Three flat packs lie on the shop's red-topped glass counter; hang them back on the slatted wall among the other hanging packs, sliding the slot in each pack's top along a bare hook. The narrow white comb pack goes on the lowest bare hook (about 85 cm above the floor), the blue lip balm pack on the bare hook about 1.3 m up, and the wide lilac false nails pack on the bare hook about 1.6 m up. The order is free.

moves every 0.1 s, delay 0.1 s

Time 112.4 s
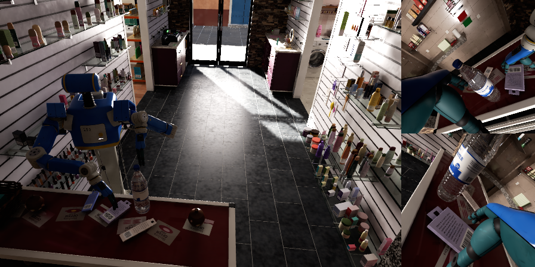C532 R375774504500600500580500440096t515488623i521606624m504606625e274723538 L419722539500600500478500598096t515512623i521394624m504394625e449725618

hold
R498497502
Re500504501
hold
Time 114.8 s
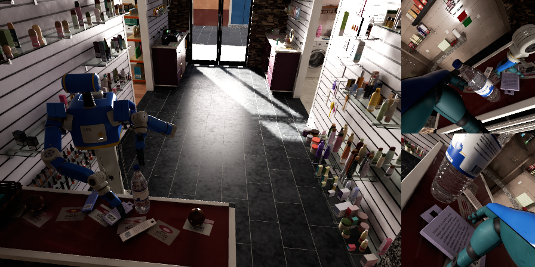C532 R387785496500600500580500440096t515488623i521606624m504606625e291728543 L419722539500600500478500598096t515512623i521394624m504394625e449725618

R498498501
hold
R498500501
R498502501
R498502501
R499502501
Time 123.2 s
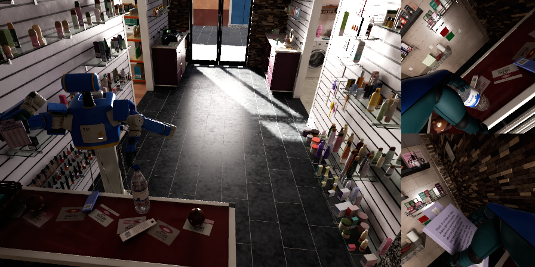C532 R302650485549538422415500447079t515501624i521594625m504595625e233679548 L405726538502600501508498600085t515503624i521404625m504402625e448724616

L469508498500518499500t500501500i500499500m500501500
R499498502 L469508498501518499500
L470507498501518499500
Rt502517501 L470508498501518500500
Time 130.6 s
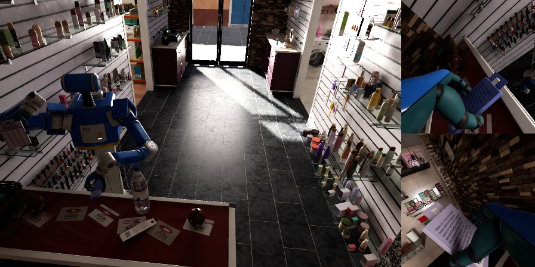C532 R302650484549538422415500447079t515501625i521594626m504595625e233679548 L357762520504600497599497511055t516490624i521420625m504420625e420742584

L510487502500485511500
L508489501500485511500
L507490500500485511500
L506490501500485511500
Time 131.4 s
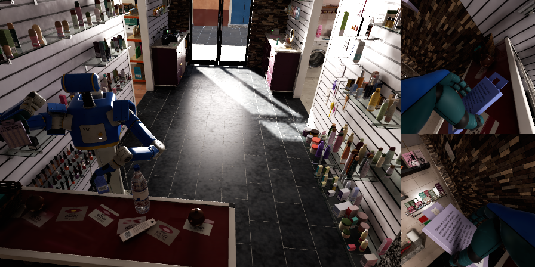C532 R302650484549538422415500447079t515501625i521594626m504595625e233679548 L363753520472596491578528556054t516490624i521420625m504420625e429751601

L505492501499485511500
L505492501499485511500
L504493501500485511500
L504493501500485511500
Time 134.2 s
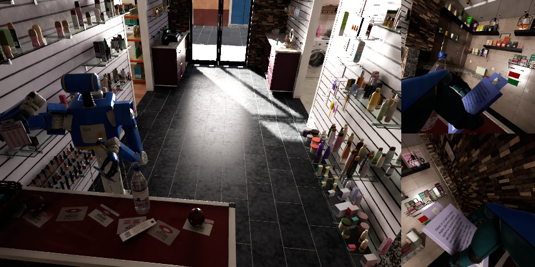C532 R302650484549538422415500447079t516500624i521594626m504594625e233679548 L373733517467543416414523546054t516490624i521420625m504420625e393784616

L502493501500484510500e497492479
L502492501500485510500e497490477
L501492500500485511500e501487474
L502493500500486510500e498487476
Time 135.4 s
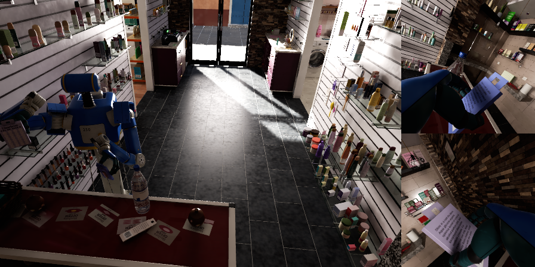C532 R302650484549538422415500447079t516500624i521594626m504594625e233679548 L375729517487537408401500514054t516490625i521420625m504420625e392777601

B481519500
B474526500
B467533500
B462538500
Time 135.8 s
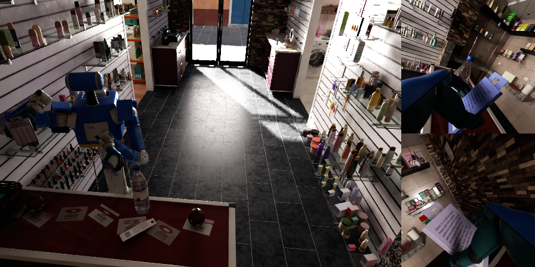C532 R310651497549538422415500447079t516500624i521594626m504594625e242678562 L383729530488537408401501514054t516489625i521420625m504420625e401777615

B457542500
B455544500
Lt500483498 B453546500
B453545500
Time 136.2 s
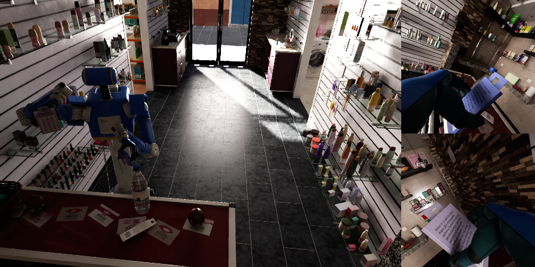C532 R324650518549538422415500447079t516500624i521594626m504594625e253679579 L397729550487537408401500514054t516489625i521420625m504420625e412777633

B454544500
B457542500
B461539500
B467533500
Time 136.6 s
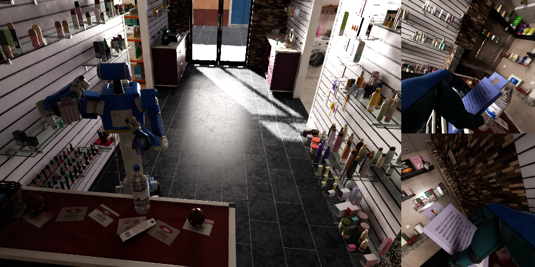C532 R338650542549538422415500447079t516500624i521594626m504594625e267679603 L411729574487537408401500514054t516489625i521420625m504420625e426777656

B472527500
Rt500517501 B480520500
B487513500
hold
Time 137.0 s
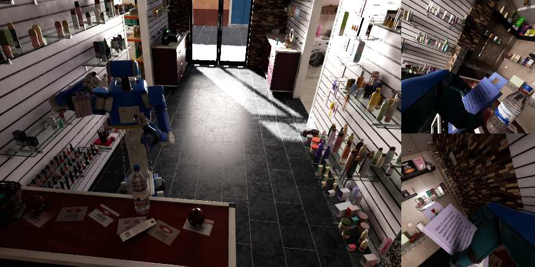C532 R348650556549538422415500447079t515500624i521593626m504594625e277679619 L421729588487536408401500514054t516489625i521420625m504420625e436777672

B500503501
B503506504
B505512506
B507518509
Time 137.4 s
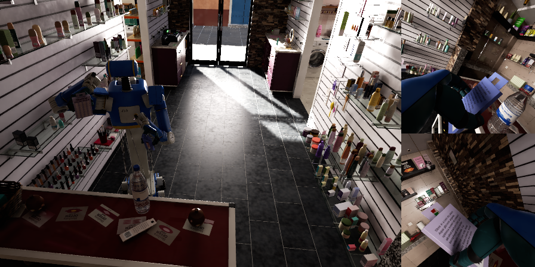C532 R348651554550538422416501446079t515500624i521593626m504594625e279679619 L421729587488537408401501513054t516489625i521420625m504420625e438777673

L508499504 B508524512
Lt499484498 B510528514
B511532517
B513536519
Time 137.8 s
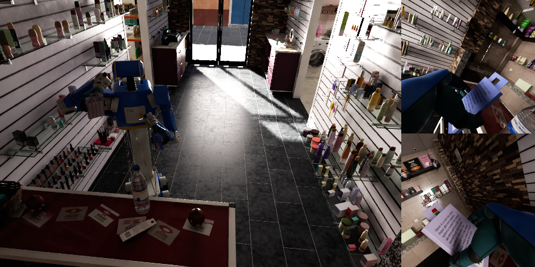C532 R371650554553538425418500442079t515500624i521593626m504594625e300679613 L442729590492537407400501508054t515490624i521420625m504420625e455777676

B514540521
B515544524
B517548526
B518552528
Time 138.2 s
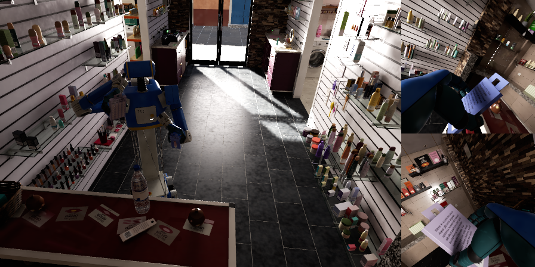C532 R402650552559538429423500437079t515500624i521593626m504594625e327679607 L471729593499537407400501501055t514490624i521420625m504420625e478777680

B519556530
B520559531
Lt502483498 B521561532
B521563533
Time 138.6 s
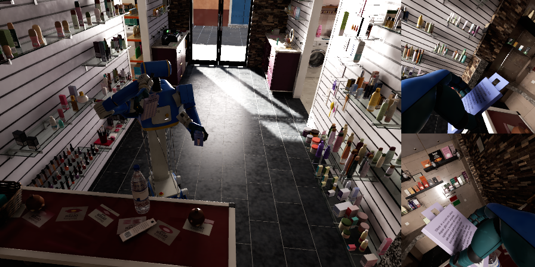C532 R440650554564538434428500430079t515500624i521593626m504594625e355679603 L505729601507537407400500493054t514490624i521420625m504420625e500777687

B522566535
B522567536
B522569536
B523570536
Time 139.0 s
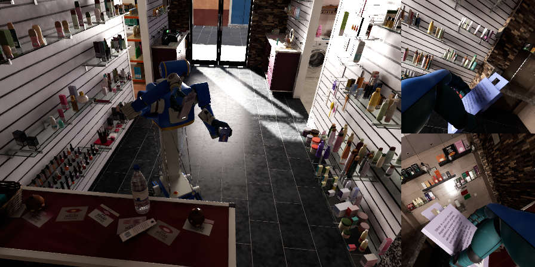C532 R488650561571538441436500423079t515500624i521593626m504594625e398679601 L547729615517537409402501482054t515490624i521420625m504420625e533777699

B523569537
L500498502500499500500 B523570537
B523570537
B523569537
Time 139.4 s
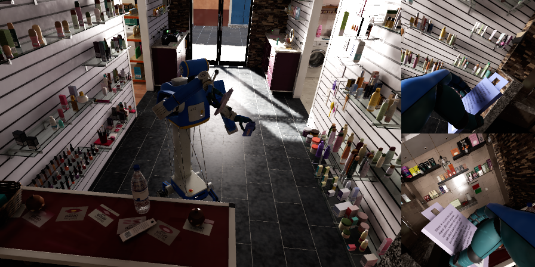C532 R538650575577538449445500416079t515500624i521593626m504594625e443679604 L591729634527537411404500471054t515490624i521420625m504420625e567777716

B523567535
B523567535
B521564534
B520563533
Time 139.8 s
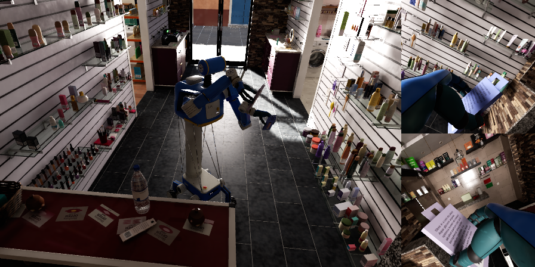C532 R584650593582538458455500411079t515500624i521593626m504594625e487679611 L630729658537537415408500460054t515490624i521420625m504420625e597777736

B520560531
Rt502518500i499488500 B519556530
B518553528
B517549526
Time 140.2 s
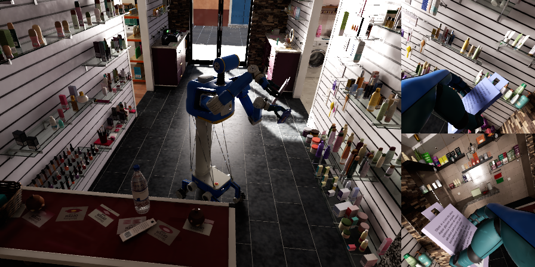C532 R627650616586538467464500407079t515500624i521593625m504594625e533679625 L666729685546537419413500451054t515490624i521420625m504420625e628777762

B516546525
B514542523
B513538520
B512533517
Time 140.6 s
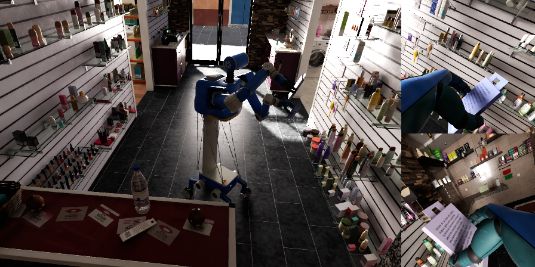C532 R654650633588538473471500404079t516500624i521593625m504594625e559679635 L688729704551537422417500445054t515490624i521420625m504420625e644777779

B510529515
B508524513
B507518510
Rt500517500 B505513507
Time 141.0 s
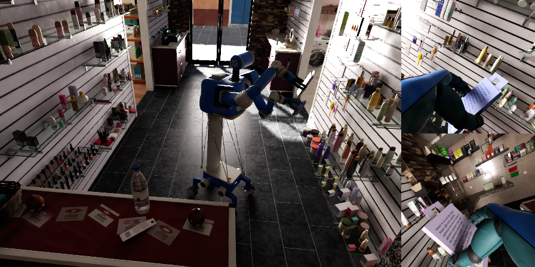C532 R668650643589538476474500403079t516500624i521593625m504594625e571679641 L699729716554537424419500442054t515490624i521420625m504420625e652777787

B503509505
L496498498
hold
hold
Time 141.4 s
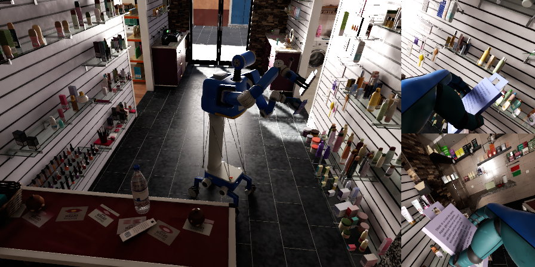C532 R671650645590538477476500403079t515500624i521593625m504594625e576679643 L702729719555537425419500441054t515490624i521420625m504420625e655777791

hold
hold
hold
hold
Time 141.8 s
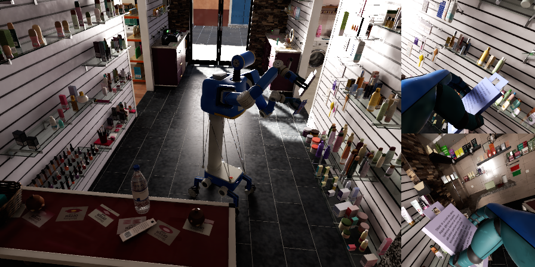C532 R671650645590538477476500403079t515500624i521593625m504594625e577679643 L701729718555537425419500441054t515490624i521420625m504420625e655777791

hold
hold
hold
B500501501
B502506503
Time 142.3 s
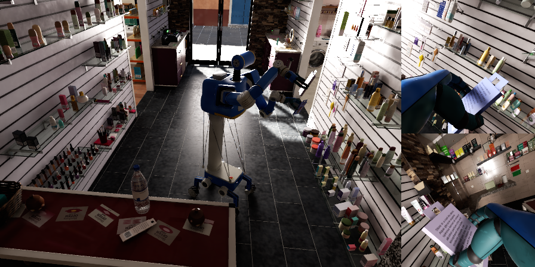C532 R671650645590538478476500403079t515500624i521593625m504594625e577679643 L701729718555537425419500441054t515490624i521420625m504420625e655777791

B505512506
B507520509
B509527513
B511533516
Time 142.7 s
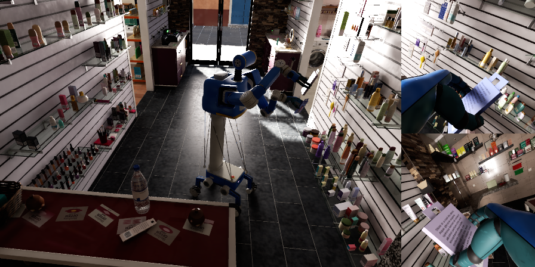C532 R678650650590538480478501403079t515500624i521593625m504594625e583679647 L707729724557537427421501439054t515490624i521420625m504420625e659777796

B513538519
B515545522
B516550525
B517553527
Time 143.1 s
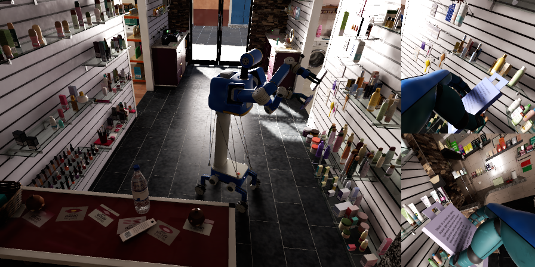C532 R704650673591538486485500401079t515500624i521593625m504594625e612679664 L728729750562537431425501433054t515490624i521420625m504420625e675777819

B519558529
Rt499517500i500488501m501495499 B520562530
B521565532
B521566533
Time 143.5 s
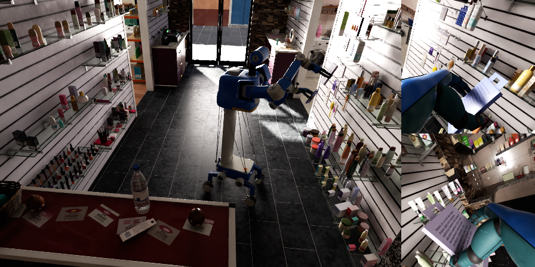C532 R731650700592538494493500400079t515500624i521593625m504594625e635679680 L748729778567537436431501428054t515490624i521420625m504420625e688777839

B521567533
B521567534
Rt502517501 B522567534
B522567533
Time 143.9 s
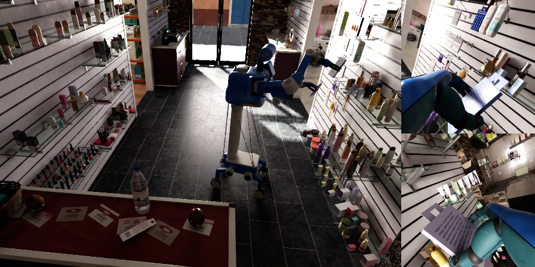C532 R762650738592538503503500400079t514500624i521593625m505594624e668679707 L771729818573537443439500421054t515490624i521420625m504420625e704777871

B521565532
B520562531
B519559529
B518556527
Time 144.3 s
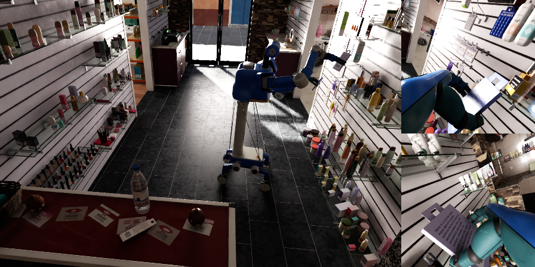C532 R790650781591538513514500401079t514500624i521593626m505594624e703679744 L791729861579537451448500415054t515490624i521420625m504420625e720777910

B516551525
B515545523
B514540521
Rt503517500m500495500 B512535517
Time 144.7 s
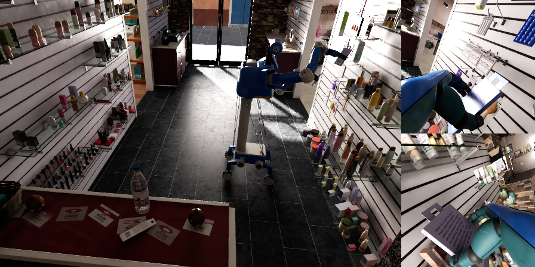C532 R804650809590538519520500402079t514500624i521593626m505594624e718679762 L800729888582537456453500412054t515490624i521420625m504420625e725777929

B509528514
B507521511
B505514508
B503508504
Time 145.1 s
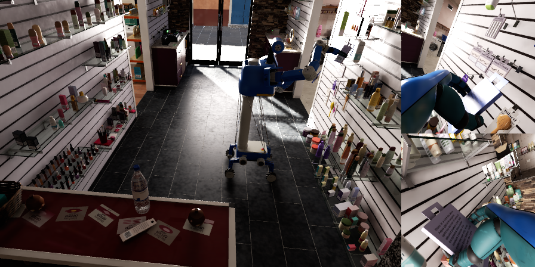C532 R813650827590538522524500403079t516500624i521593625m505594624e730679779 L805729906584537460457500410054t515490624i521420625m504420625e729777946

hold
hold
hold
hold
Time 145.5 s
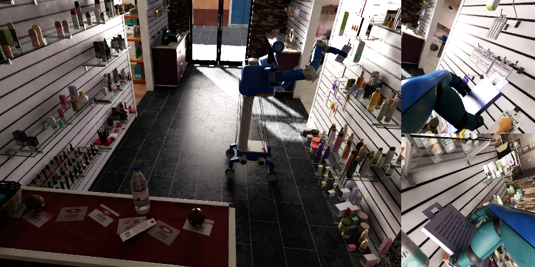C532 R813650826590538523525500403079t516500624i521593625m505594624e730679780 L805729905584537460457500410054t515490624i521420625m504420625e729777947

hold
hold
Rt500517501 L516488503501499500500
L533477503502498501500
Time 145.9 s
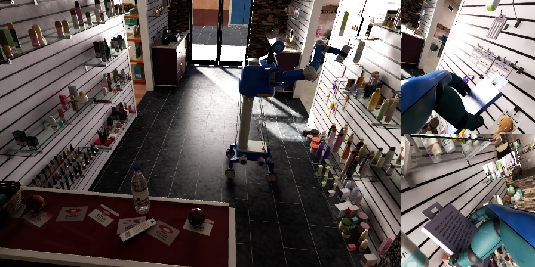C532 R813650826590538523525500403079t516500624i521593625m505594624e731679780 L805729906584537461457501410054t515490624i521420625m504420625e729777947

L541472503503497502500e534472490
L541473503503497502500e532470493
L539473504503497501500e529471493
L538474504503497500500e526471493
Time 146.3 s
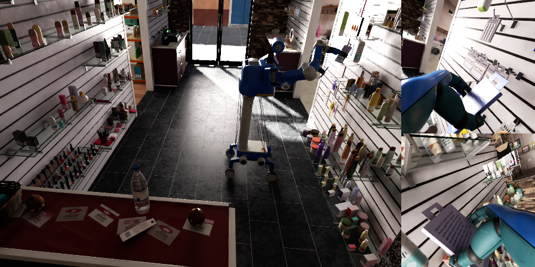C532 R813650826590538523525500403079t516500624i521593626m505594624e731679780 L824718907585541466461503408054t515490624i521420625m504420625e742766943

L534479503502498500500
L531484502501499500500
L527491500
L523496499
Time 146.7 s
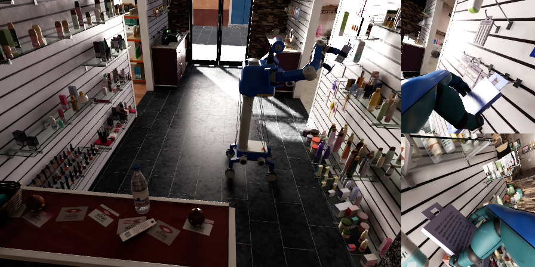C532 R813650826590538523525500403079t516500624i521593626m505594624e731679780 L839710908585543469463506407054t515490624i521420625m504420625e751756940

L513499500
hold
L498498501500500500500
hold
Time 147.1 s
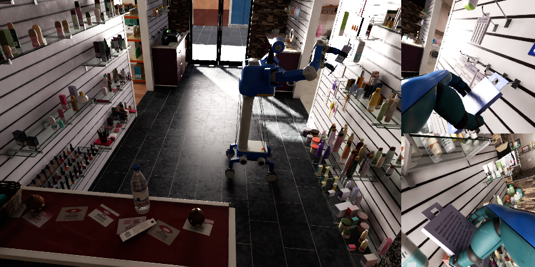C532 R813650826590538523525500403079t516500624i521593626m505594624e731679780 L844710907585542469463506407054t515490624i521420625m504420625e753753939

L499498502
L503500502500500499500
L507500503
L508500504501499499500
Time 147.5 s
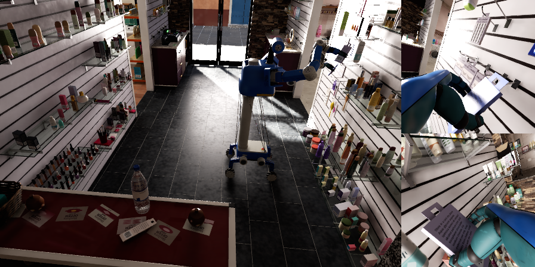C532 R813650826590538523525500403079t516500624i521593626m505594624e731679780 L845710907585542469463506407054t515490624i521420625m504420625e753753939

L507500504501499499500
L506500502
L506500502
L505501501
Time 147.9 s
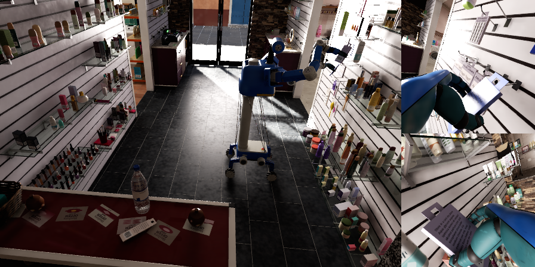C532 R813650826590538523525500403079t516500624i521593626m505594624e731679780 L849711909586542470464507407054t515490624i521420625m504420625e754752939

L505502501e502497503
L505503501
L505503500500500499500
L504504499499499499500
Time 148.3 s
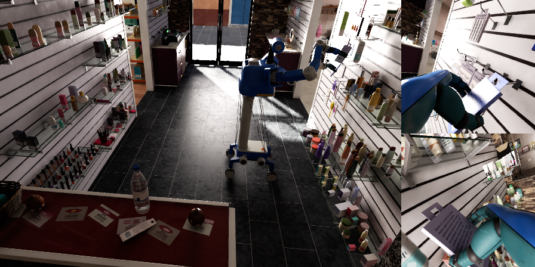C532 R813650826590538523525500403079t516500624i521593626m505594624e731679780 L852713909586542470464507407054t515490624i521420625m504420625e754751940

L504504499499498498500
L505504498498497497500e500499499
L506504498497497496500e502497501
L508502497497495494500e503495502
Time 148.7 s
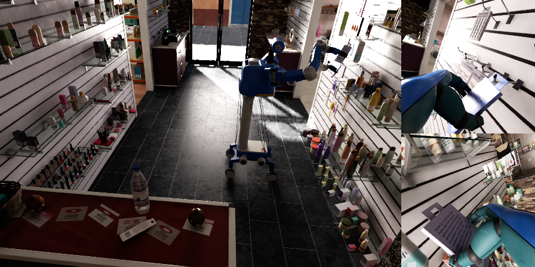C532 R813650826590538523525500403079t516500624i521593626m505594624e731679780 L854715908588538472468506406054t515490624i521420625m504420625e754751939

L509503497497494493500e503495497
L509503496497493492500e502496492
L510503495497492492500e504493492
L510503495496492492500e506488494
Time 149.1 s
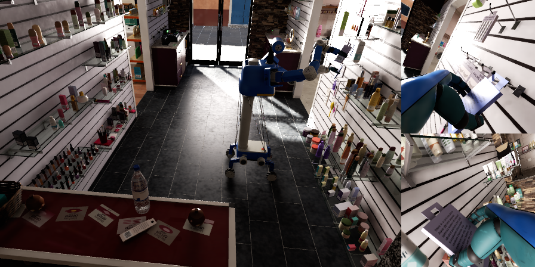C532 R813650826590538523525500403079t516500624i521593626m505594624e731679780 L859717906594527479477505403054t515490624i521420625m504420625e755750938

L510503496496492492500e505489491
L510503497497492492500
L509503496497493493500
L505500498498496495500
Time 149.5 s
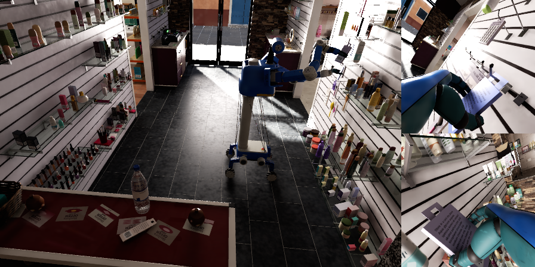C532 R813650826590538523525500403079t516500624i521593626m505594624e731679780 L865718904599513491491502400054t515490624i521420625m504420625e757745933

hold
hold
hold
hold
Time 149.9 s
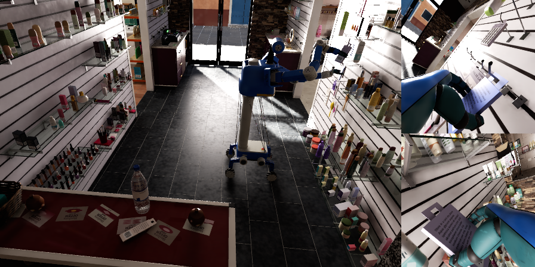C532 R813650826590538523525500403079t516500624i521593626m505594624e731679780 L865718904599512492492501400054t516490624i521420625m504420625e757744932

Lt502483499m500505500
hold
L499499502
hold
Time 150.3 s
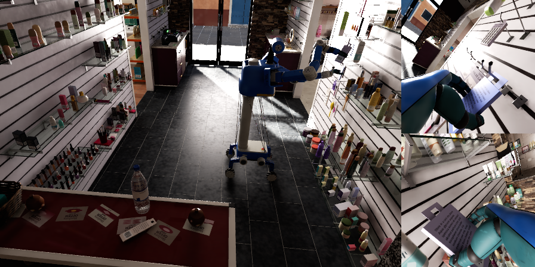C532 R813650826590538523525500403079t516500624i521593626m505594624e731679780 L866718904599512492492501400054t516490625i521420625m504420626e757744932

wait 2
Lt500492499i500506499m500503499
Lt499500500i500501500m500501500
Lt500502500i500498500m500498500
Lt500504500i500496500m500495500
Lt500509500i500488500m500487500
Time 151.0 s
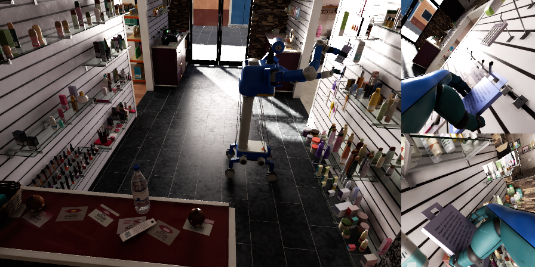C532 R813650826590538523525500403079t516500624i521593626m505594624e731679780 L866719904599512492492501400059t516492625i521419625m504419626e757744932

Lt499511500i500487500m500487500
Lt499506500i500491500m500492500
Lt499501500i500497500m500498499
hold
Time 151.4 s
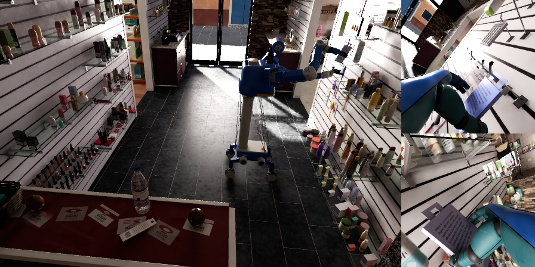C532 R813650826590538523525500403079t516500624i521593626m505594624e731679780 L866719904599512492492501400080t516502625i521406625m504406626e757744932

Li500501500
hold
hold
R498500500 L489498502
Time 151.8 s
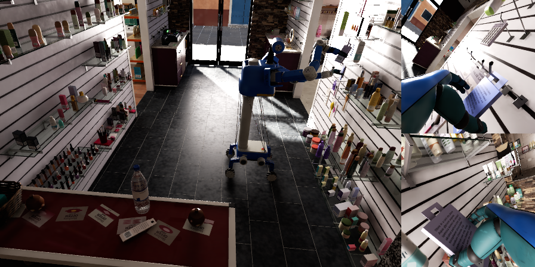C532 R813650826590538523525500403079t516500624i521593626m505594624e731679780 L866719904599512492492501400078t515500625i521407625m504407625e757744932

R498502499e497499497 L473498504
R498503498e494497495 L461499506
R497503498499501500500e494497495 L457498506500500501500
R497504498e495499496 L457498509500502503500
